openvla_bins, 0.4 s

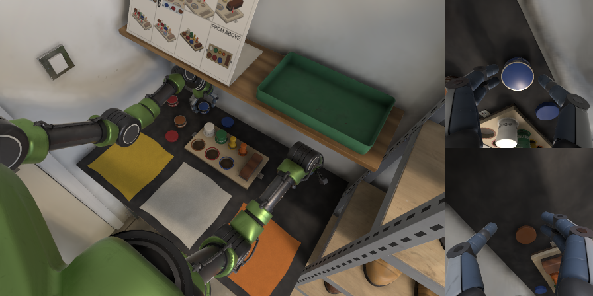R 299 113 1016, -1 53 85, -85 45 -29, 73, tips 0 -46 145, 12 45 146, -12 44 146. L -84 -193 1251, 0 51 86, 96 -25 15, 65, tips 0 42 145, 12 -41 146, -12 -41 146. Base. Camera 991, 1 -52 -85

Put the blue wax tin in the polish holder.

128 128 128 128 128 128 149 128 128 128 128 128 128 128 128 128 128 128 128 128 128 128 100 128 125 128 128 131 128 128 131 128 128 128 128
